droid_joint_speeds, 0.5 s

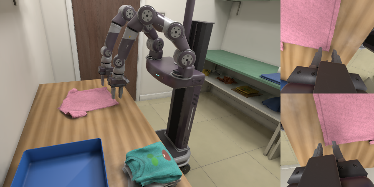R joints -8 34 18 103 2 20 -91, 451 -133 834, 6 2 -100, 99 12 7, 34. L joints -18 31 22 104 -2 18 -64, 425 75 834, 7 -1 -100, -99 -12 -7, 34. Torso joints 668. Base. Camera 646 966 1326, -35 -82 -45, -93 36 5

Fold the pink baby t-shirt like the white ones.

[0.02, 0.15, 0.07, -0.07, 0.02, -0.14, -0.04, 0.64, 0.02, 0.16, 0.07, -0.09, -0.01, -0.14, 0.00, 0.64, 0.000, 0.000, 0.000, 0.000]
